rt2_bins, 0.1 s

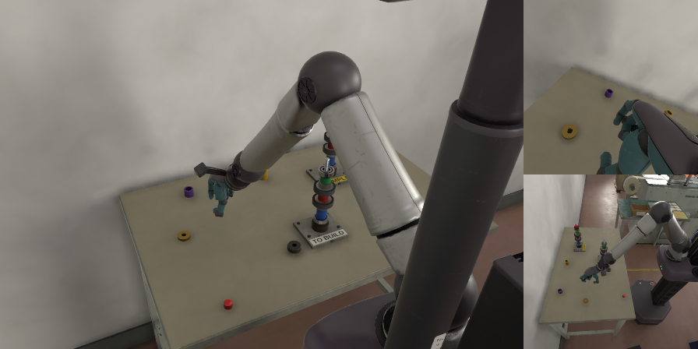R 645 192 864, 4 27 -96, 100 -6 2, 30, tips 16 16 107, 16 78 108, 6 44 74, -10 40 66, -21 39 59. Camera -259 401 1605, 77 -29 -57, -35 -94 1

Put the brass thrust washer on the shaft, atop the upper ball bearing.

0 131 140 116 125 129 134 175 128 128 128 128 128 128 128 128 128 128 128 128 128 128 128
